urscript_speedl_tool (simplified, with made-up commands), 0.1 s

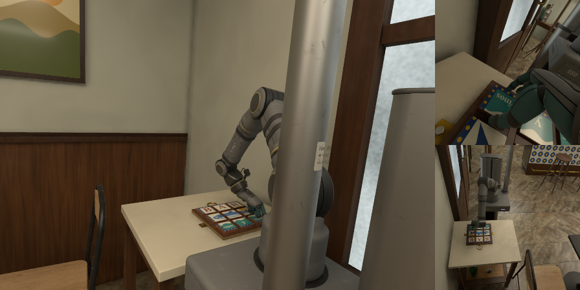R 175 380 827, 32 92 21, 54 0 -84, 35, tips 13 6 104, 13 71 105, 6 37 53. Base. Camera 405, 1 15 99, 100 -8 0

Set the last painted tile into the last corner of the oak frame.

speedl(in_tool([0.014, -0.001, -0.036, 0.00, 0.00, 0.00]), a=5)
rq_move(137)
set_thumb([0.000, -0.021, 0.000])
set_index([0.000, 0.015, 0.000])
set_middle([0.000, 0.000, 0.000])
set_base([0.000, 0.000, 0.00])
